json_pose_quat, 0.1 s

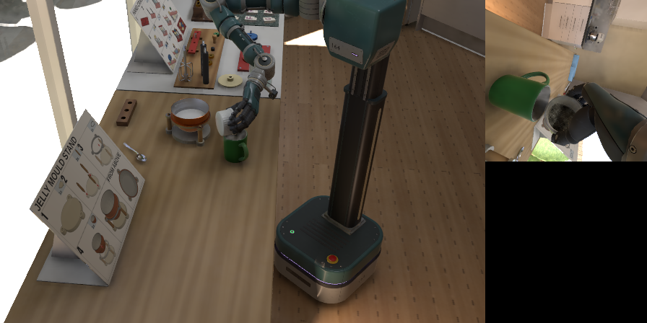R 490 -127 147, 79 -34 -50, 40 92 0, 76, tips 15 1 125, 21 92 126, 4 92 125, -13 86 122, -27 87 110. Base. Camera 1513 922 1168, -56 -54 -63, -70 71 2
{"arm": {"position": [0.490, -0.127, 0.147], "rotation": [0.488, 0.176, 0.849, -0.099], "gripper": 0.076, "thumb": [0.015, 0.001, 0.125], "index": [0.021, 0.092, 0.126], "middle": [0.004, 0.092, 0.125], "ring": [-0.013, 0.086, 0.122], "little": [-0.027, 0.087, 0.110]}, "base": [0.000, 0.000, 0.000]}

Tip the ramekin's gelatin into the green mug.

{"arm": {"position": [0.487, -0.125, 0.146], "rotation": [0.532, 0.170, 0.822, -0.109], "gripper": 0.061, "thumb": [0.016, 0.039, 0.121], "index": [0.021, 0.069, 0.125], "middle": [0.005, 0.076, 0.123], "ring": [-0.012, 0.082, 0.122], "little": [-0.027, 0.088, 0.109]}}
